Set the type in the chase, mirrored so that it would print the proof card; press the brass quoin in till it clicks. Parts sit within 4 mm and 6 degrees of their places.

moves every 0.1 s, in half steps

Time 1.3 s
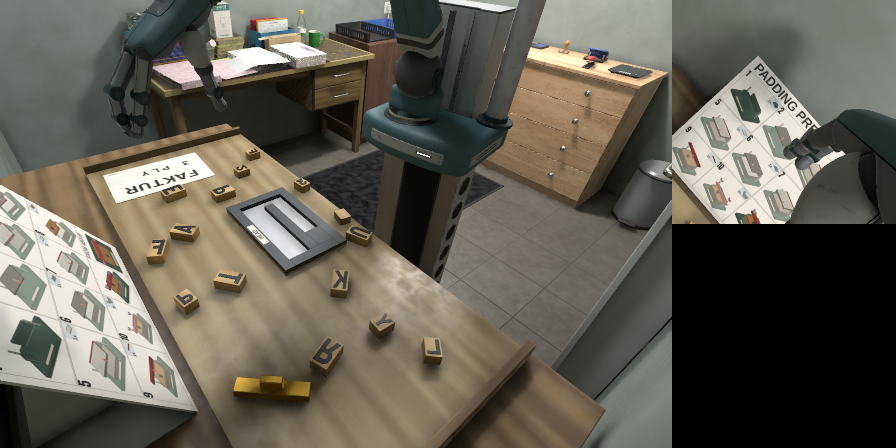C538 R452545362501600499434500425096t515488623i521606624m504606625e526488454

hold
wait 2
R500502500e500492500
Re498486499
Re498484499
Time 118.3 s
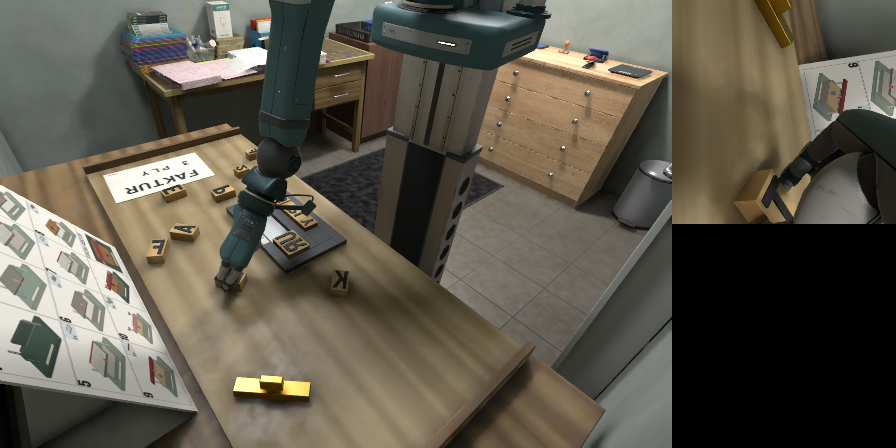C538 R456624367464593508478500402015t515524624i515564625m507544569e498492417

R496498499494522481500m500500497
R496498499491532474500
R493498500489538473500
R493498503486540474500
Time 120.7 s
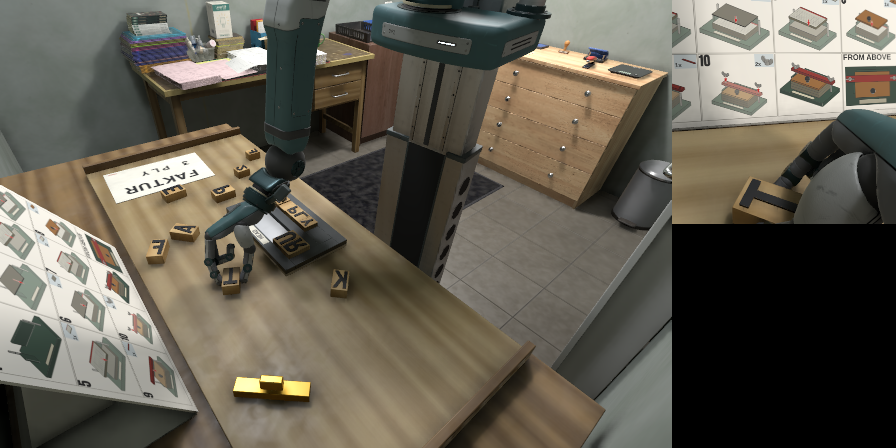C538 R456624368509580441401501486016t515523624i515564625m507544565e493498421

R500496500t500496500i500504500
R500494500t500490500i500513500m500500502
R500488500t501481500i500522500m500498504
R500472500501498503500t501486500i500518500m500500506
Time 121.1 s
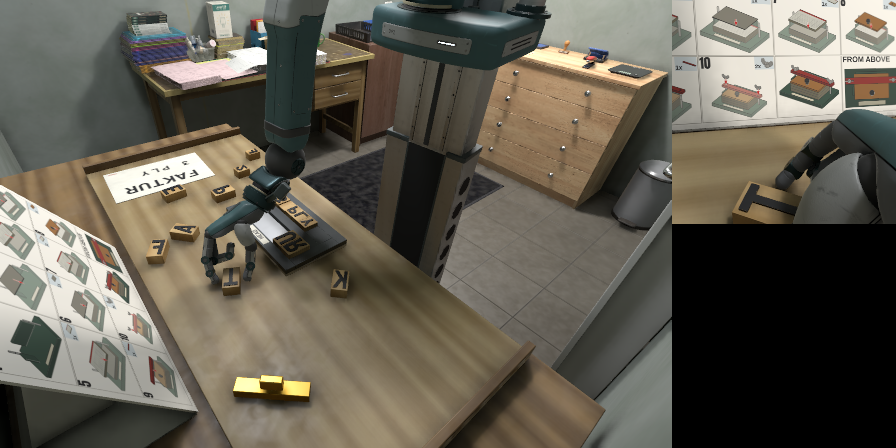C538 R456623368509580441401501486032t514514625i515577626m507543567e493497421

R498454499504494505500t501492500m500500506
R499450497514482515500
R502452494524470526500m500500503
R505466493529460532500
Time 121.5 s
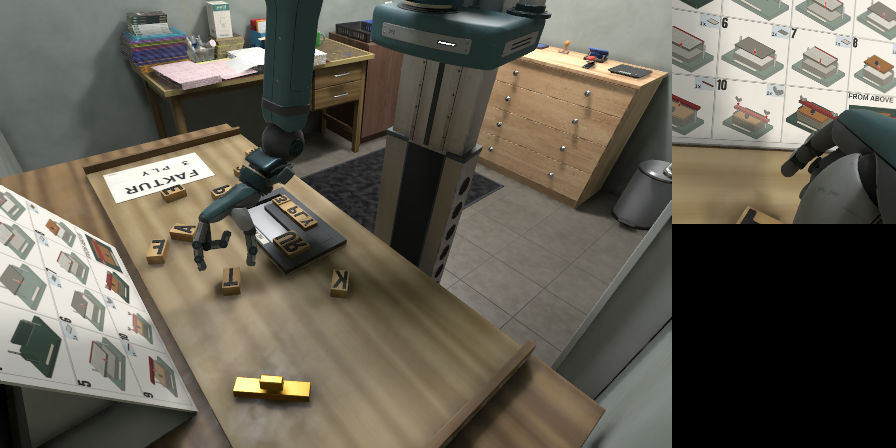C538 R455614368508585448403494476045t515505625i515587626m507543573e494487422

R505480493532458534500
R505490493534456535500
R505494493534456535500
R505494493533456537500
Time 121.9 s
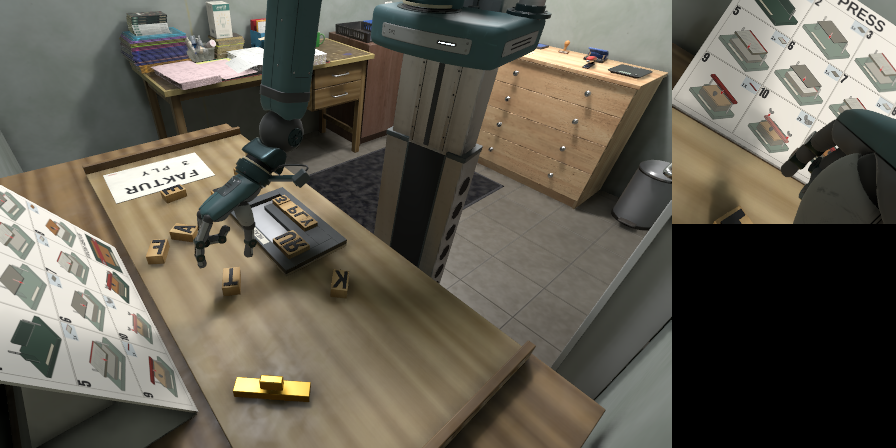C538 R456611368495596474423479440045t515505625i515587626m507543574e496482421

R506498495531456536500
R506502495531454536500
R506504495531454536500
R508506496530454538500
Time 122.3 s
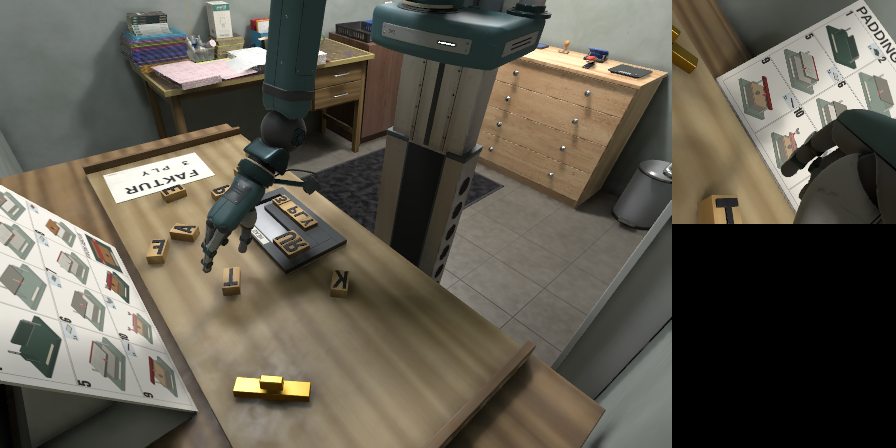C538 R456611367474596492453480414045t515505625i515587626m507543574e498482420

R508508496530454538500
R507512497530456538500
R506514499529458535500
R504512501524466529500
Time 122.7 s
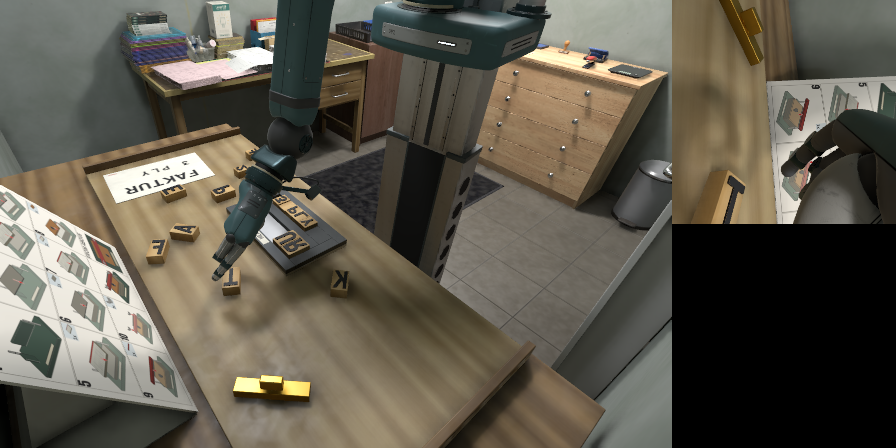C538 R456613367449586499489493401045t515505625i515587626m507543574e500484418

R504510501515476520500
R503506499508488510500
R500502500502496504500
hold
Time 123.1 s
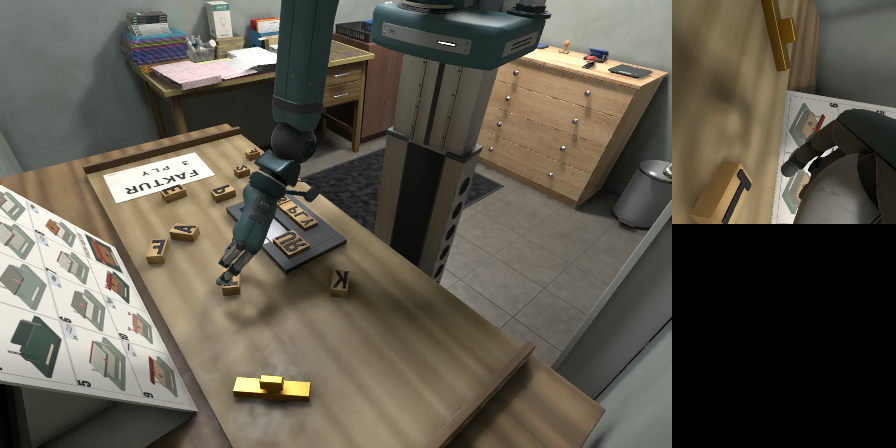C538 R457614367441581499501500400045t515505625i515587626m507543574e500485417

hold
R503516502502496504500t500504500i500496500
R508532503502492508500
R506540502i500496500
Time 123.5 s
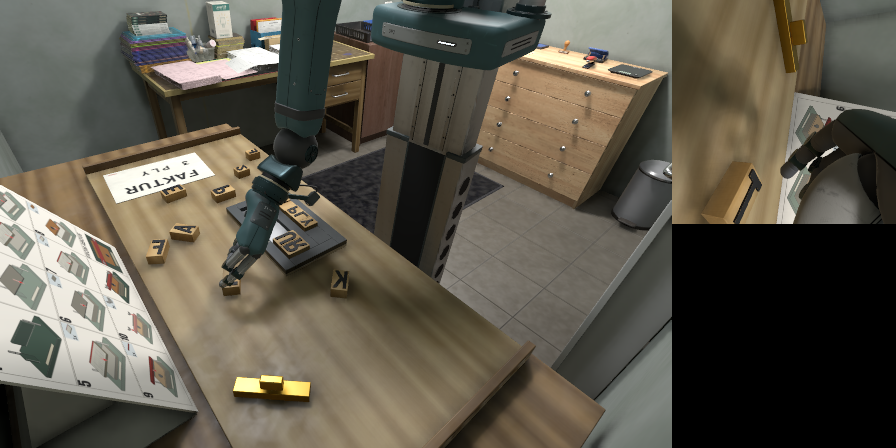C538 R457617367439579498503500400041t515508625i515585626m507543574e500488416

R502538501t500503500i500496500
R500524500t500503500i500495500
R500508500t500503500
Rt500503500i500495500
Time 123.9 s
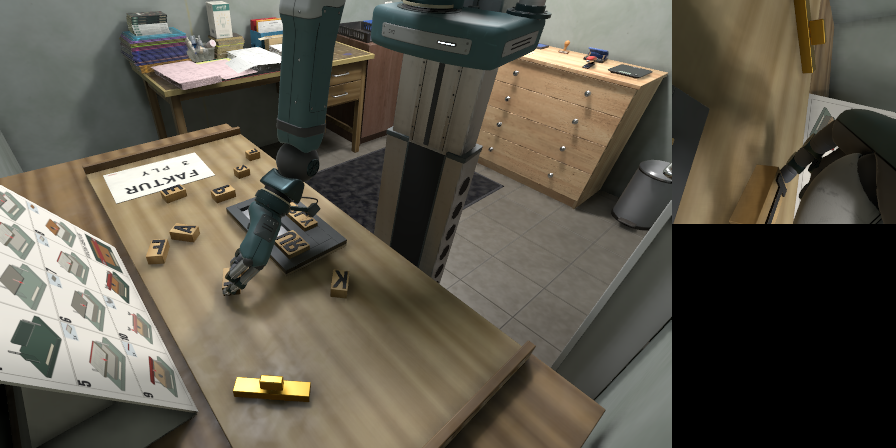C538 R457623367438578498504500400035t515511625i515580626m507543574e500494415

Rt500504500i500495500
Ri500495500
Rt500499500i500499500
Rt500503499i500496499m500500499
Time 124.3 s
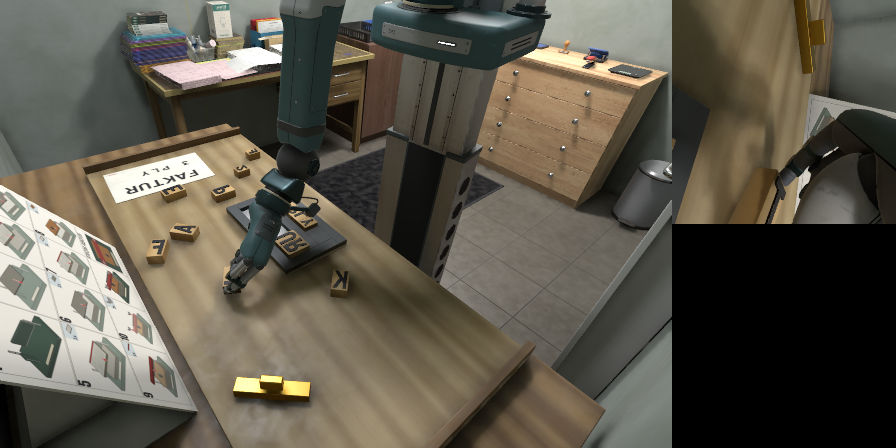C538 R458623367438578498504500400033t515512625i515576626m507543574e500493415

Rt500507499i501493499m500500497
Ri501494499
Rt500508499i501493499m500500497
R498498499500508490500t500507500m500500497
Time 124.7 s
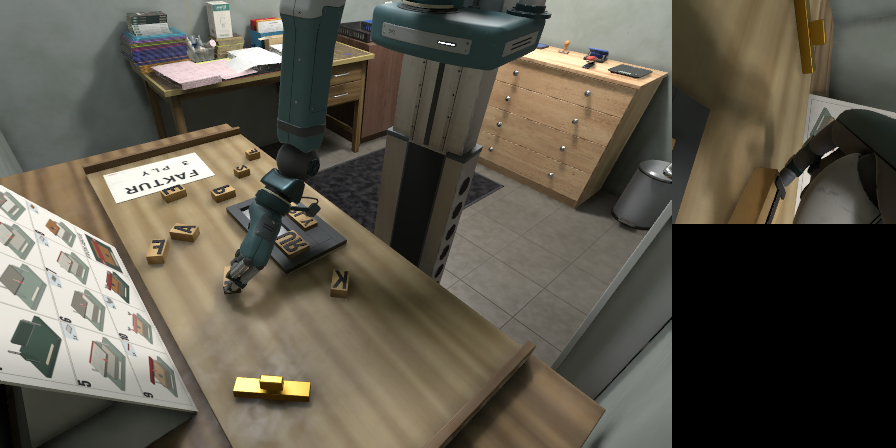C538 R458623367439579498503500400031t515514624i515575625m507543571e500493415

R497498498499518477500m500500497
R494496498499526470500m500500497
R494496498498530464500
R494498498495534465500m500500497
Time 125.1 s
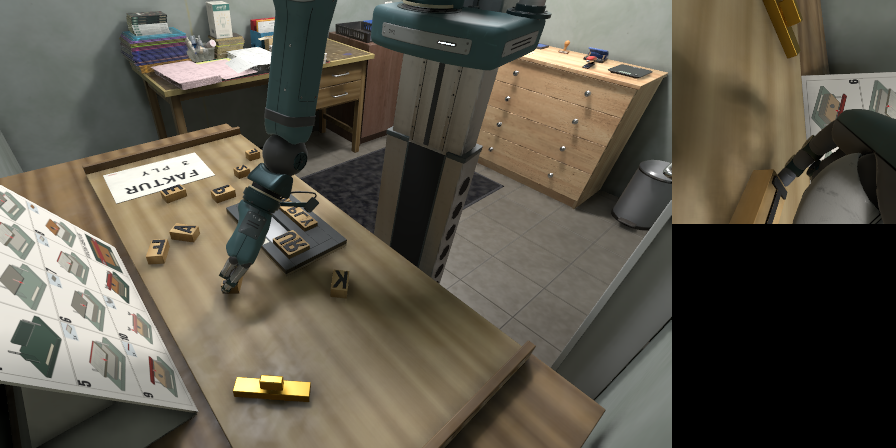C538 R457622367459591507483500401031t515514624i515575625m507543567e499490417

R494498498494536467500
R494498498492538470500
R494500501489538470500t501507499m500501499
R494500501488540472500
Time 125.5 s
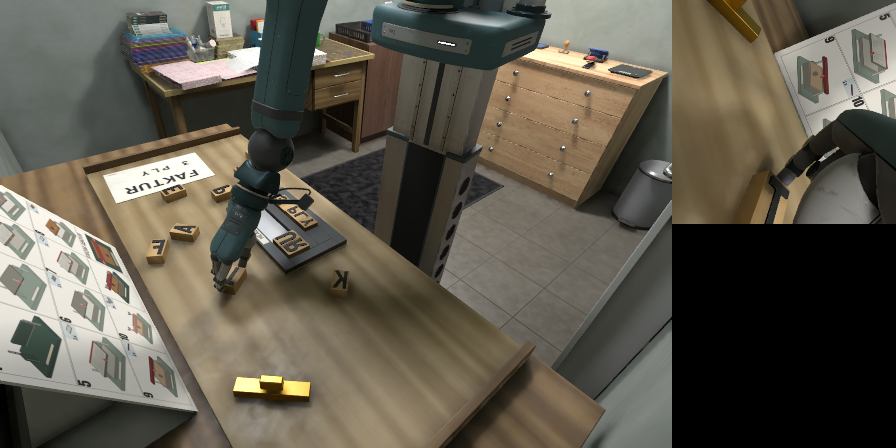C538 R457622367484598508456500410031t515514624i515575625m507544565e498489418

R494500501486540474500
R495500504484540477500
R495502504481540478500
R495502504480542479500
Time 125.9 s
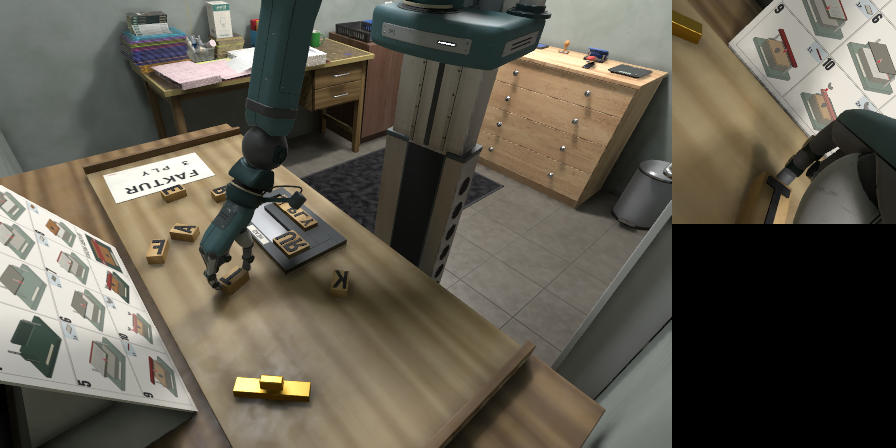C538 R457622367501600499434500425031t515514624i515575625m507544565e496489419

R497500505480540479500
R498486506481534485500
R500470510482526490500
R511452530478512507500
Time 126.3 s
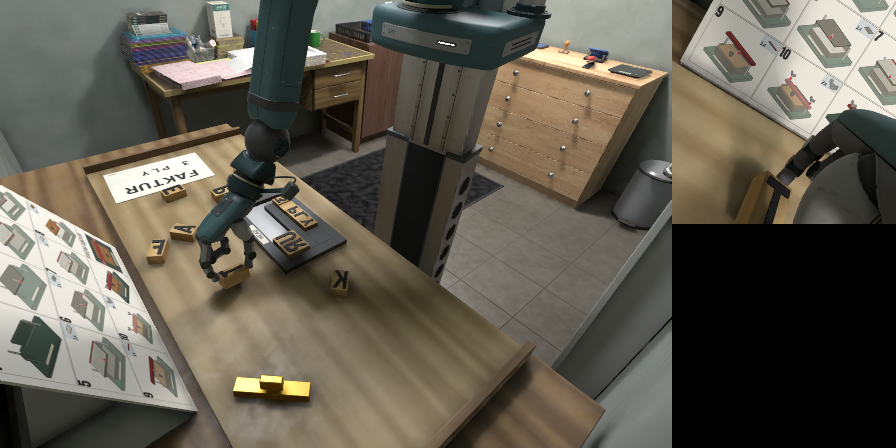C538 R457618369509598481416498445031t515514624i515575625m507544565e495487420

R525446556476502525500
R542462587479498531500
R555484611488496528500
R556500613504498515500
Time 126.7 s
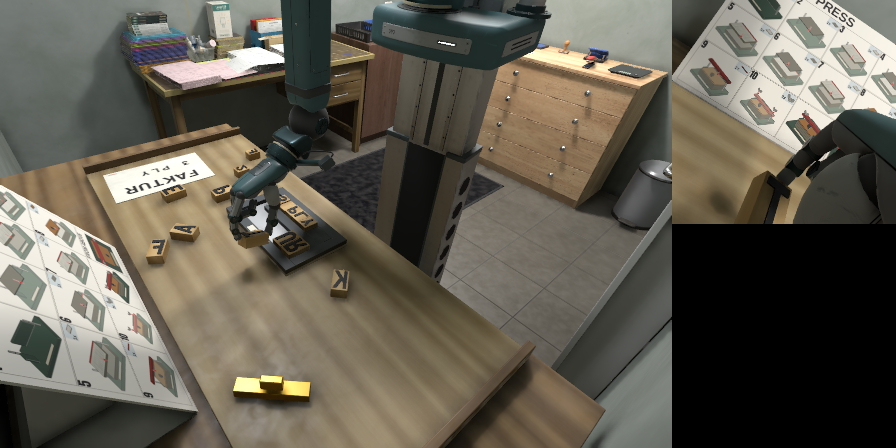C538 R466611388491595470420475446031t515514624i515575625m507544565e494481424

R549506602517498500500
R534506574521498490500
R522506546520498489500
R510504521
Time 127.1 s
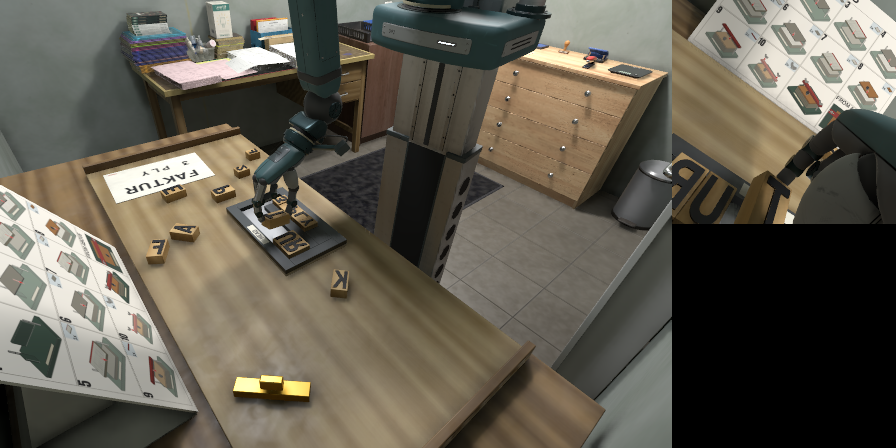C538 R472612402496598482419486443031t515514624i515575625m507544565e492477427

R504502508504500498500
hold
hold
R493512500498506496500
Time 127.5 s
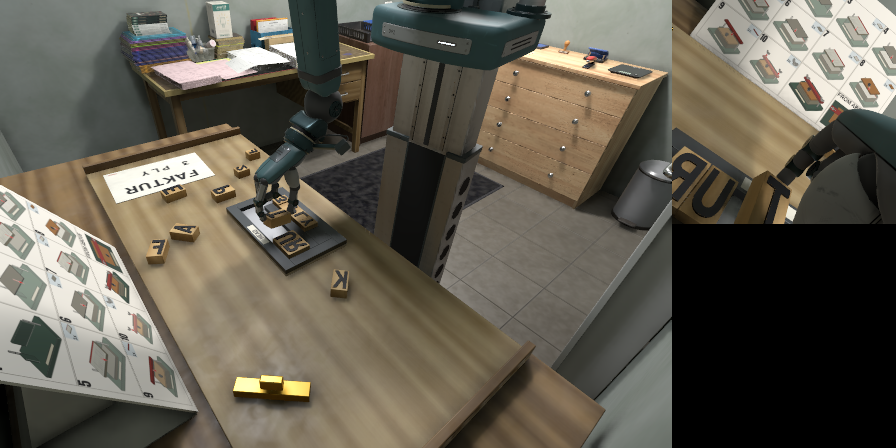C538 R473613403497598483419487443031t515514624i515575625m507544565e492477428

R490522500495510494500
R492524502495508497500
R499518502
R505510503
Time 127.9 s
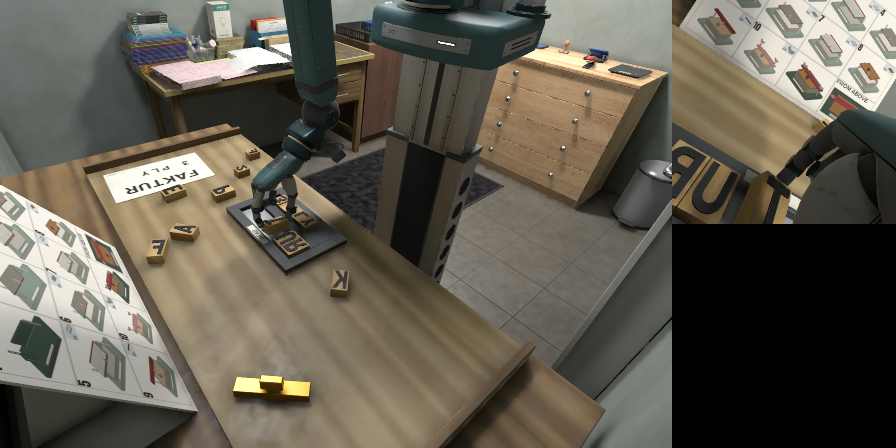C538 R472617403498598480416488447031t515514624i515575625m507544565e490482427

R507504505
R504502505501500498500
R502502501502500497500
R498504499507500493500
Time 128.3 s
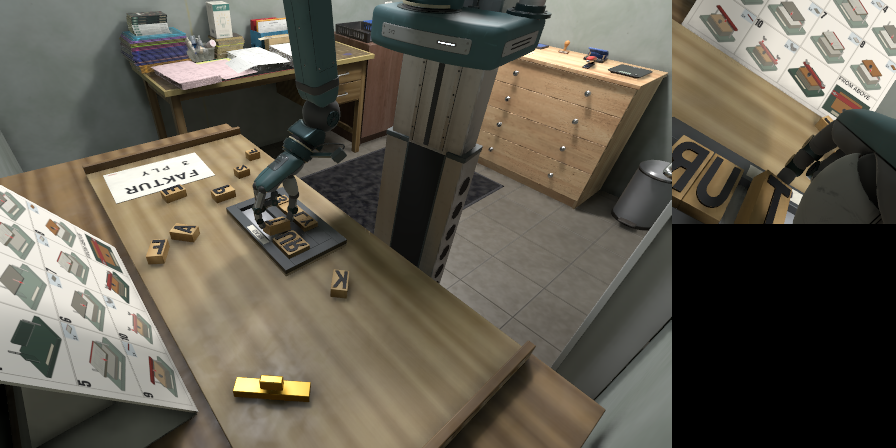C538 R472618403500598482416490447031t515515624i515576625m507544565e490482427

R497506498511500488500
R495508497511500488500
R496508495510500490500
R502506489505500493500
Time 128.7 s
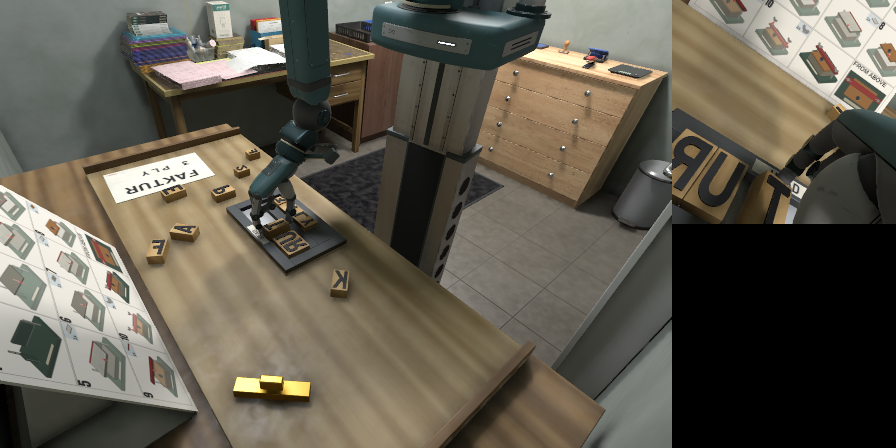C538 R472620402508599489415501447031t515515624i515576625m507544565e490480428

R510504485499500497500
R512504486497500498500
R507502490
R503502495
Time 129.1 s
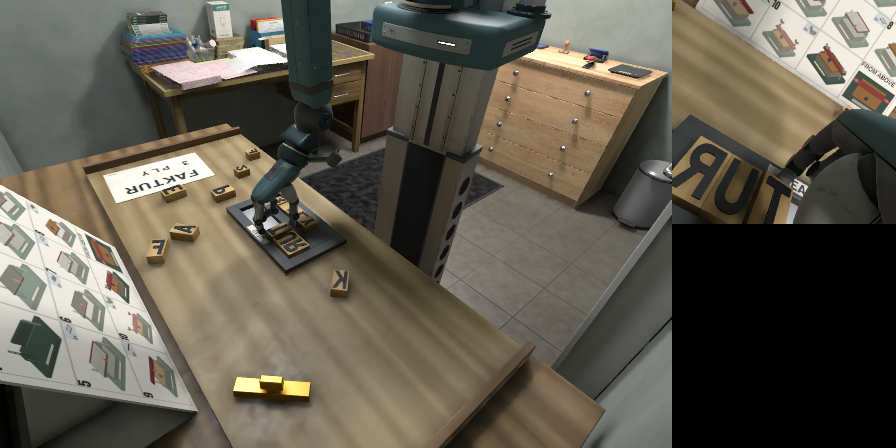C538 R474621400509599487415501447031t515515624i515576625m507544565e492481426

R501504498
hold
hold
hold
Rt501503500i500496500
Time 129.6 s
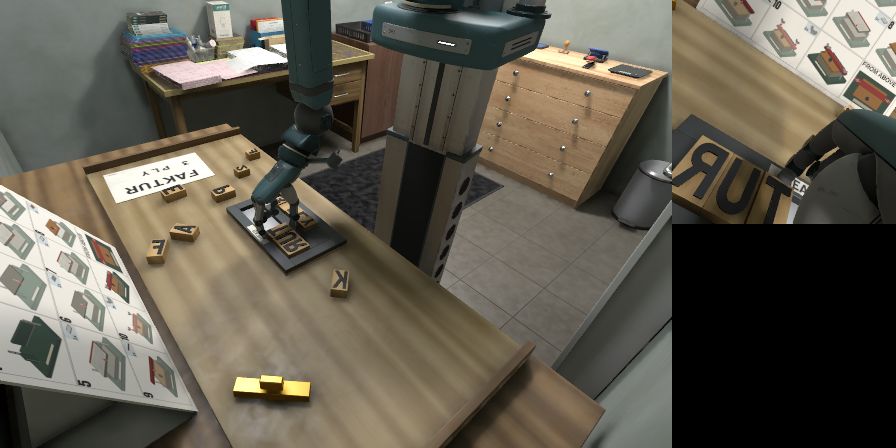C538 R474621400509599487415501447031t515514624i515576625m507544565e492481426

R500498500t499500500i500500501
Rt500498500i500502500
R500496500t500496500i500504500
R500494500t500490500i500511499m500500502
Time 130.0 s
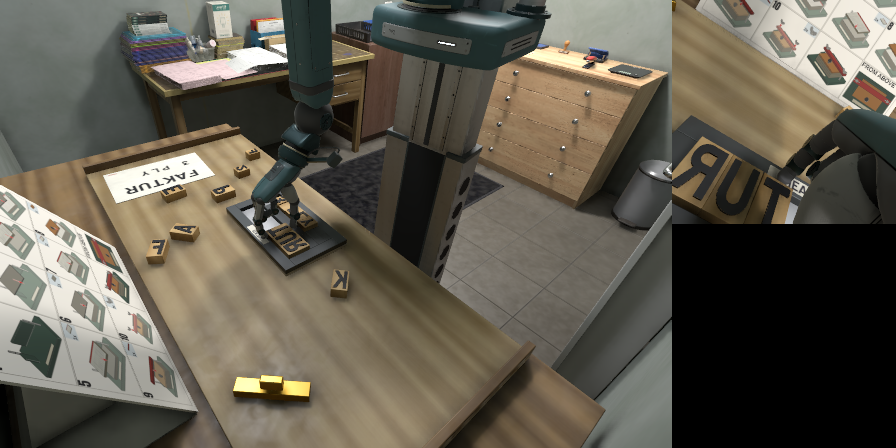C538 R474620400509599487415501447035t515512624i515579626m507544565e492481426

R500490500t500492500m500499505
R502476497498498503500t500496500i500507500m500500506
R508464491495494507500m500500506
R526464476488484521500m500500505
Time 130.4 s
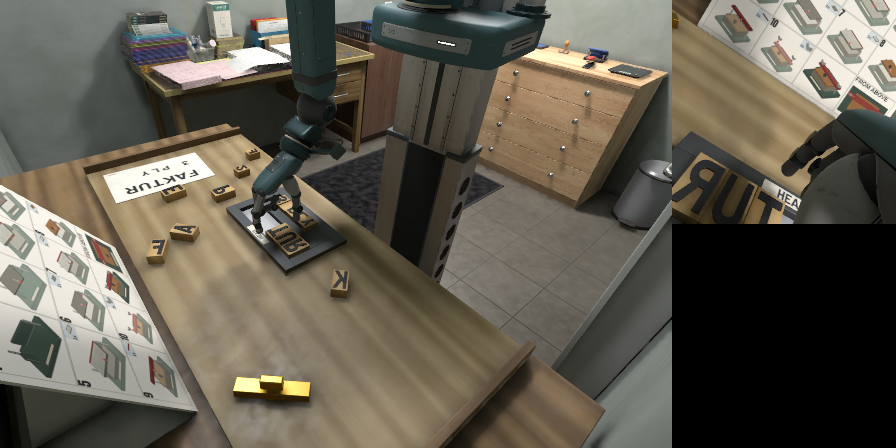C538 R475614398505599485417496444045t515506624i515588625m507544572e493477426

R546470461482472534500
R566480439483460539500
R580490422488452538500
R587498412505448528500
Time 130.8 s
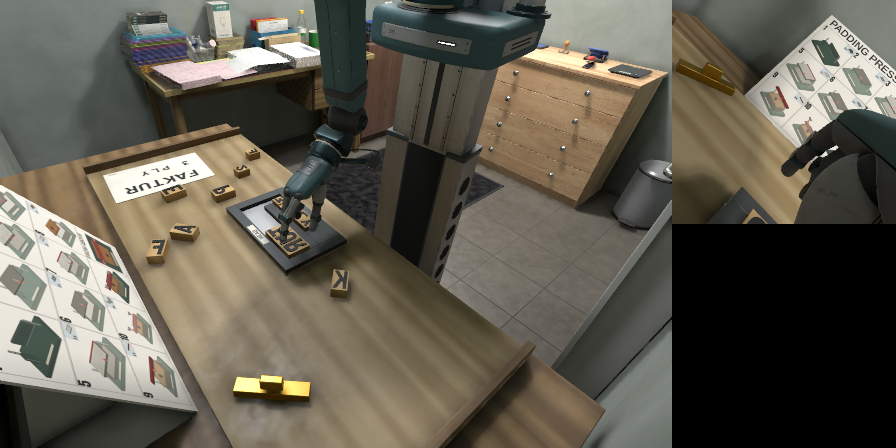C538 R488611385485596474443471423045t515506624i515588625m507543574e502481416

R588506410523448516500
R576510421537456503500
R560512437541464497500
R543508455535476495500
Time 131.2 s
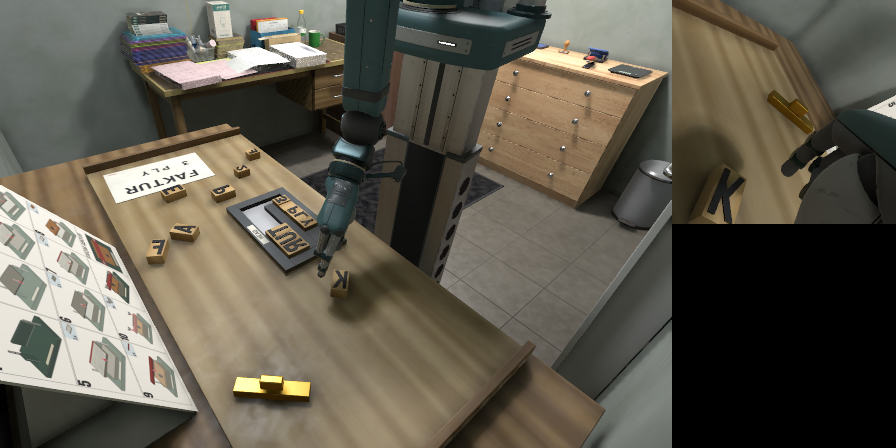C538 R502613370488599496470492405045t515506624i515588625m507543574e516476410

R529504472523484494500
R517502485512492496500
hold
hold
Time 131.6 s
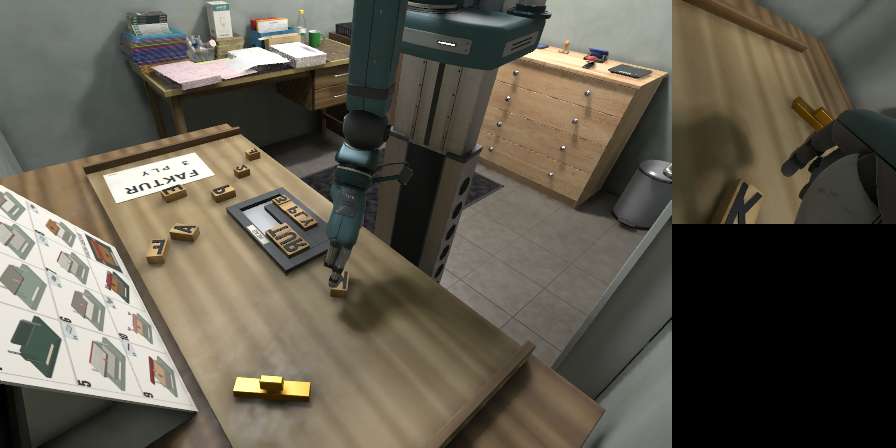C538 R505614368490599503475500403045t515506624i515588625m507543574e520474409

hold
R503518499t500505500i500495500
R506536499
R506542499t500505500
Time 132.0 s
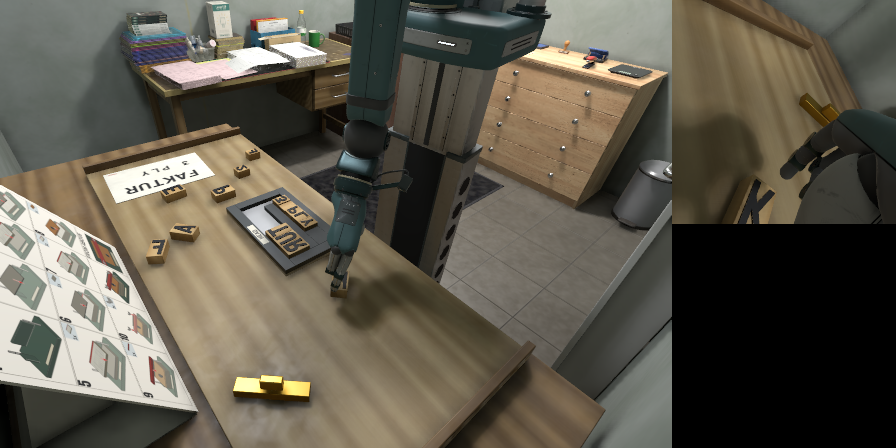C538 R506619368490599503475500403039t515510624i515584625m507543574e520478408

R503536499499498502500t500505500i500495500
R502522501i500495500
Rt500504500i500495500
Rt500503500i500495500
Rt500504500i500495500
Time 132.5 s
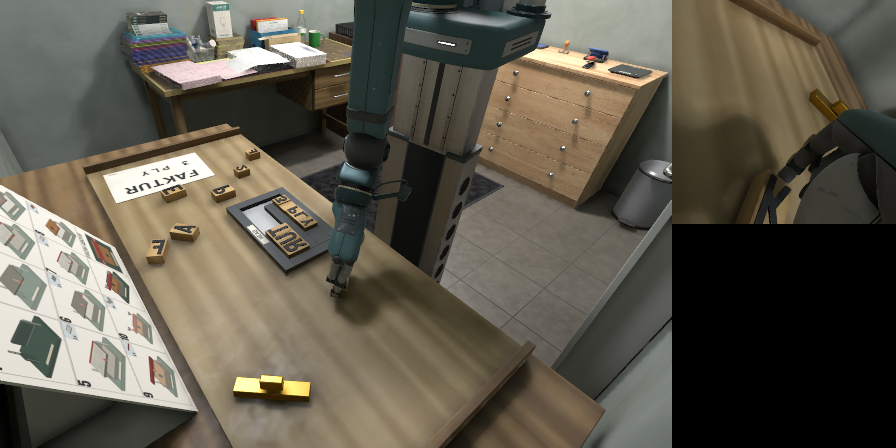C538 R506623367489599503476500403032t515514624i515578626m507543574e520482406

Rt500501500i500498500
Rt501505500i501495499m500500499
Rt501506500i501494499m500500497
Rt501508499i501493499
Rt500508499m500500497
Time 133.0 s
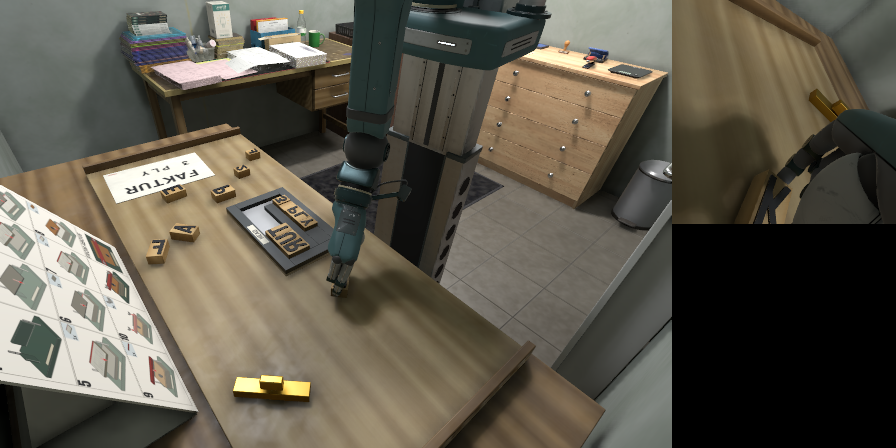C538 R506622367489599503476500403030t515515624i515576625m507544572e520482406

R500496500m500500497
R500476500m500500497
R499452502m500500497
R494434508502490508500
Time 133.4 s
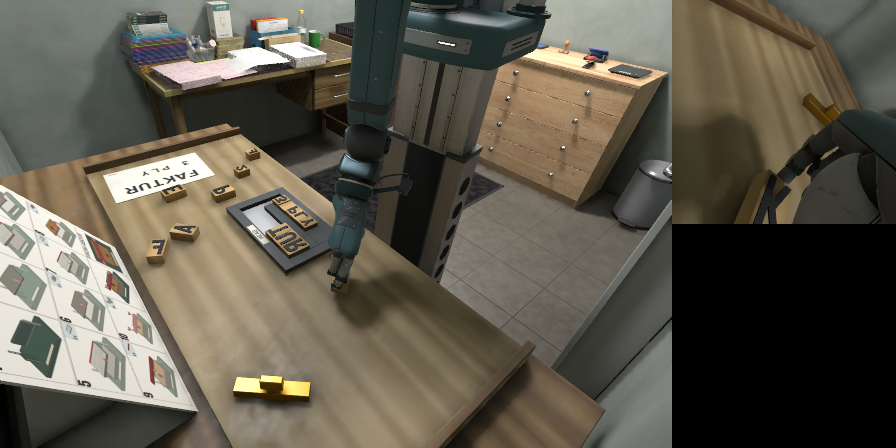C538 R506617367489599502476500403030t515515624i516576625m507544568e520478408

R487430515506478519500t500506499m500500497
R480452522511466527500
R475478529516458533500
R472492530522454532500
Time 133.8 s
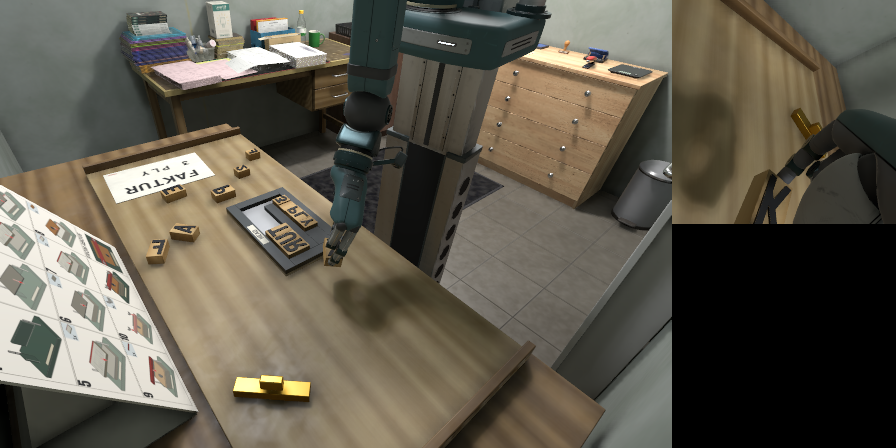C538 R502607372470595505499505400030t515515624i516576625m507544565e520467412

R471496528528454529500t500507500m500501499
R471496528534454521500
R472496527539456514500
R473498525543458508500
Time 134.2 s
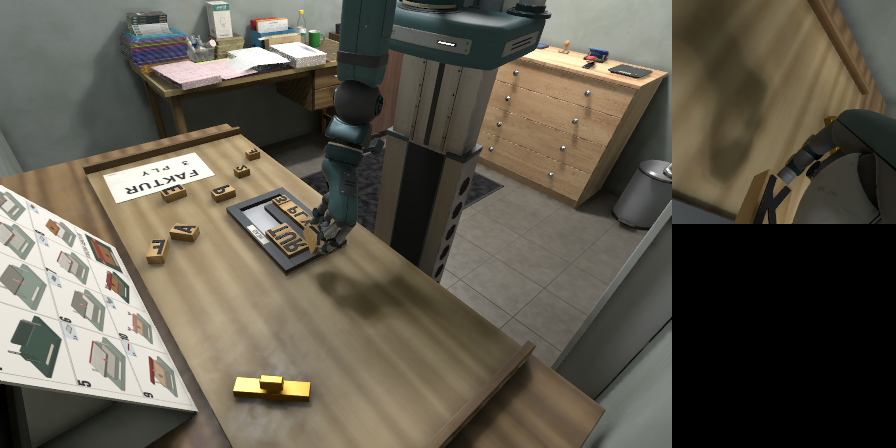C538 R495606379451586513529530409031t515515624i516576625m507545565e518464415

R473498522545458502500
R474498524543458498500
R473498525541456494500
R472500527539454493500
